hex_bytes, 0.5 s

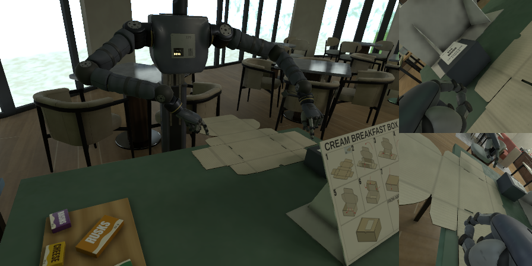R -12 471 936, 7 100 0, 99 -7 8, 0, tips 33 78 94, 28 110 122, 5 41 64, -10 37 59, -22 37 55. L 510 478 1012, 2 99 -17, -12 17 98, 0, tips 32 -78 94, 29 -110 122, 5 -40 64, -10 -37 59, -22 -37 54. Base. Camera 1311, 1 44 90, 100 -3 0

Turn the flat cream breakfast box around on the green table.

7F5807A5B800800800FFF800800800800800800800800800800800800800800800808886A44800800800FFF800800800800800800800800800800800800800800800800800800
